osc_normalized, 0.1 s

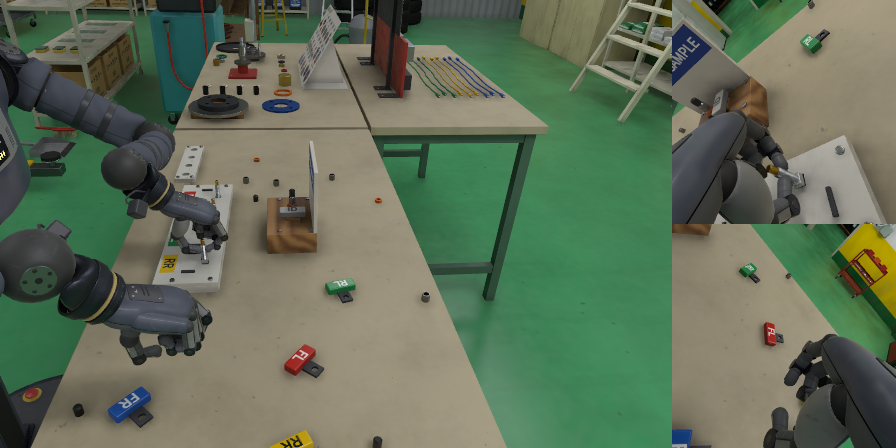R 401 -420 125, 6 1 -100, 96 26 6, 14, tips 17 27 107, 18 67 108, 6 44 74, -10 40 67, -21 39 60. L 443 -81 46, 7 2 -100, -100 -4 -7, 0, tips 18 -35 106, 19 -55 108, 7 -45 62, -10 -42 56, -22 -42 51. Base. Camera 475 -925 621, 22 82 -52, 97 -24 3

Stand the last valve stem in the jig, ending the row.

[0.000, 0.000, 0.000, 0.000, 0.000, 0.000, 0.72, 0.000, 0.000, 0.000, 0.000, 0.000, 0.000, 0.000, 0.000, 0.000, 0.000, 0.000, 0.000, 0.000, 0.000, 0.000, 0.005, 0.003, -0.009, 0.000, 0.000, 0.000, 1.00, 0.000, 0.000, 0.000, 0.000, 0.000, 0.000, 0.000, 0.000, 0.000, 0.000, 0.000, 0.000, 0.000, 0.000, 0.000, 0.000, 0.000, 0.000]
